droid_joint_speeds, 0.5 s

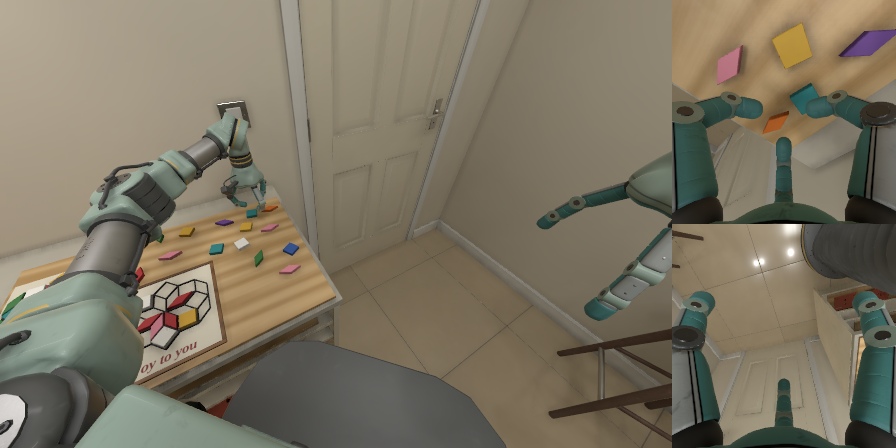R joints 122 53 -85 118 -109 137 109, 360 -255 298, 0 0 -100, 0 100 0, 142, tips 0 -82 147, 71 41 147, -71 41 147. L joints 82 46 -72 58 -142 119 87, 596 439 67, 0 0 -100, -47 88 0, 48, tips 0 32 133, 28 -16 132, -28 -16 133. Torso joints 344. Base. Camera 105 23 524, 71 20 -68, 27 -96 0

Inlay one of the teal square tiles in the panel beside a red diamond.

[0.00, 0.00, 0.00, 0.00, 0.00, 0.00, 0.00, 0.00, 0.000, 0.000, 0.000, 0.000, 0.000, 0.000, 0.000, 0.000, 0.000, -0.11, -0.06, 0.06, -0.27, 0.02, -0.18, 0.00, 0.66, 0.000, 0.000, 0.000, 0.000, 0.000, 0.000, 0.000, 0.000, 0.000, 0.000, 0.000, 0.000, 0.000]
